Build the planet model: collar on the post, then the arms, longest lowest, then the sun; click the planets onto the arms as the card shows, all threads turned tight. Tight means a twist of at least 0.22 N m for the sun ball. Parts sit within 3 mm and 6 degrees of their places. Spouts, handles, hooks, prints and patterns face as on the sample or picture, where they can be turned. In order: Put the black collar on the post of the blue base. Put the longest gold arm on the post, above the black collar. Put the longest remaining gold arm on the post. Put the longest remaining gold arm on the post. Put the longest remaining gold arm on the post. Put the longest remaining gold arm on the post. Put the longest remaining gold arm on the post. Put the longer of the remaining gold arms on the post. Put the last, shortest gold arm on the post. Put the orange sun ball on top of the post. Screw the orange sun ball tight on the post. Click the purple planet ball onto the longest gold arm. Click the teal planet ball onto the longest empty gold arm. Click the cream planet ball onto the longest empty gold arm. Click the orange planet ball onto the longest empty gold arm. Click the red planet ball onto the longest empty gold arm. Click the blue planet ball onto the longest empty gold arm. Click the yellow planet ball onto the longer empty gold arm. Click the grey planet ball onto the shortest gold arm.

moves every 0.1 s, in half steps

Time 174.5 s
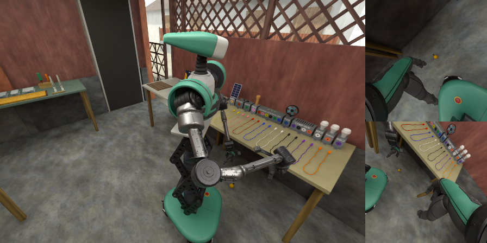C532 R610666386494600492560510580036t515511624i515582625m506543575r490540566l479539559e520618348 L599768507469594483426465442096t515512623i524394624m507393625r490460566l479461560e574640536

R500502500 L500504500
R500512500e503516503 L500512500e489516501
R500524500e502530504 L501522498e481532505
R499536502e502546504 L500534500e475546508
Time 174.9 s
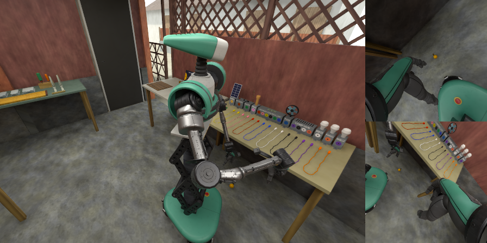C532 R610670386494600492560510580036t515511624i515582625m506543575r490540566l479539559e520621349 L599772506469594483426465442096t515512623i524394624m507393625r490460566l479461560e572643536

R500540500e502550501 L500542500e476552504
R500550500e502552501 L499552502e477558494
R500552500e502550501 L500552500e482556493
R500546500e503548500 L500546500e487550500
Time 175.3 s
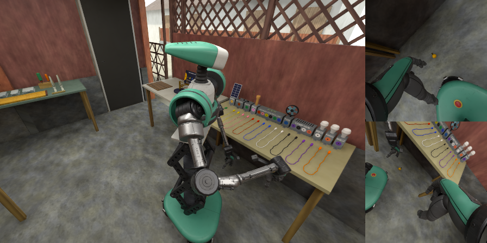C532 R610680386494600492560510580036t515511624i515582625m506543575r490540566l479539559e519631349 L598782507469594483426465442096t515512623i524394624m507393625r490460566l479461560e567654535

R500544500500500503500e503548500 L500544500e489550501
R500540500e503548500 L500540500e489548504
R500540500500500500500e501546498 L498542499e490548502
R500542500e500546497 L500542500e492548501
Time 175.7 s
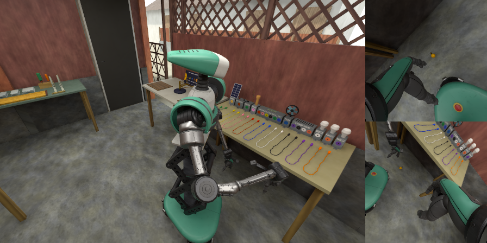C532 R610688386493599492560510580036t515511624i515582625m506543575r490540566l479539559e520641349 L598790507469594483426465442096t515512623i524394624m507393625r490460566l479461560e565664535

R500542500e500546497 L498542499e490548502
R500542500e503546497 L500542500e490546502
R500544500e501546496 L500542500500500500500e492548501
R500544500e503548497 L500544500e490548500
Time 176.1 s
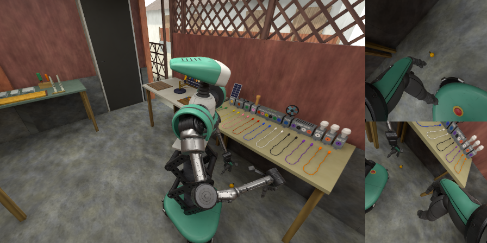C532 R610699386493599492560510580036t515511624i515582625m506543575r490540566l479539559e520651348 L598801507469593483426465442096t515512623i524394624m507393625r490460566l479461560e563674535

R500542500e501548496 L500542500e492548501
R500540500e501546496 L500540500e490546502
R500540500e501546496 L500540500e490546500
R500540500e501546496 L500542500e488546498
